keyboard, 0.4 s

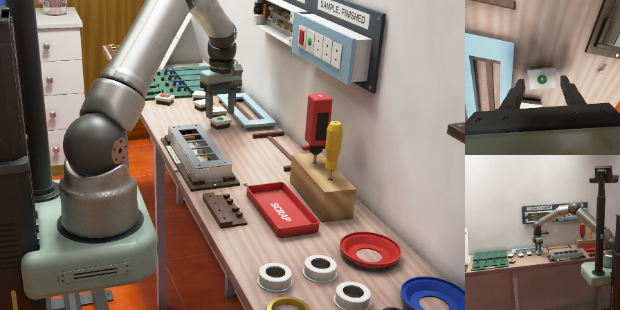R -16 574 1606, 0 100 0, -83 0 -56, 61. Base. Camera 619, 1 40 92, 100 -3 0

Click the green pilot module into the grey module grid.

> d1 f8
